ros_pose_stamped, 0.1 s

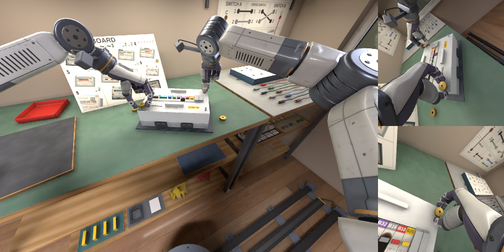R 661 -94 96, 0 0 -100, 97 -24 0, 28, tips 15 25 125, 24 68 126, 6 68 125, -10 40 65, -22 40 57. L 534 155 98, -1 0 -100, -39 92 0, 27, tips 15 -26 125, 24 -68 125, 6 -68 126, -10 -40 64, -21 -39 57. Base. Head -2 41. Camera 134 -3 336, 75 -3 -66, -4 -100 0
right_pose: {position: {x: 0.6606, y: -0.0936, z: 0.0958}, orientation: {x: 0.788, y: 0.616, z: 0.000, w: 0.000}}
right_gripper: {position: 0.0276}
right_thumb: {thumb_x: 0.0150, thumb_y: 0.0252, thumb_z: 0.1248}
right_index: {index_x: 0.0242, index_y: 0.0679, index_z: 0.1256}
right_middle: {middle_x: 0.0061, middle_y: 0.0677, middle_z: 0.1251}
right_ring: {ring_x: -0.0096, ring_y: 0.0404, ring_z: 0.0646}
right_little: {little_x: -0.0217, little_y: 0.0397, little_z: 0.0572}
left_pose: {position: {x: 0.5338, y: 0.1551, z: 0.0976}, orientation: {x: 0.197, y: -0.980, z: 0.000, w: 0.003}}
left_gripper: {position: 0.0270}
left_thumb: {thumb_x: 0.0147, thumb_y: -0.0258, thumb_z: 0.1249}
left_index: {index_x: 0.0242, index_y: -0.0680, index_z: 0.1255}
left_middle: {middle_x: 0.0065, middle_y: -0.0675, middle_z: 0.1255}
left_ring: {ring_x: -0.0100, ring_y: -0.0398, ring_z: 0.0644}
left_little: {little_x: -0.0213, little_y: -0.0391, little_z: 0.0570}
base: {forward: 0.0000, left: 0.0000, turn_left: 0.000}
head: {pan: -0.036, tilt: 0.720}

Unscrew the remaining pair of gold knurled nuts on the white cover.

right_pose: {position: {x: 0.6606, y: -0.0936, z: 0.0958}, orientation: {x: 0.910, y: 0.415, z: 0.000, w: 0.000}}
right_thumb: {thumb_x: 0.0155, thumb_y: 0.0257, thumb_z: 0.1249}
right_index: {index_x: 0.0240, index_y: 0.0674, index_z: 0.1255}
right_middle: {middle_x: 0.0060, middle_y: 0.0677, middle_z: 0.1251}
right_ring: {ring_x: -0.0096, ring_y: 0.0399, ring_z: 0.0658}
right_little: {little_x: -0.0217, little_y: 0.0397, little_z: 0.0592}
left_pose: {position: {x: 0.5337, y: 0.1542, z: 0.0976}, orientation: {x: -0.037, y: -0.999, z: -0.001, w: 0.003}}
left_thumb: {thumb_x: 0.0146, thumb_y: -0.0264, thumb_z: 0.1248}
left_index: {index_x: 0.0242, index_y: -0.0681, index_z: 0.1255}
left_middle: {middle_x: 0.0065, middle_y: -0.0676, middle_z: 0.1256}
left_ring: {ring_x: -0.0100, ring_y: -0.0398, ring_z: 0.0664}
left_little: {little_x: -0.0213, little_y: -0.0391, little_z: 0.0590}
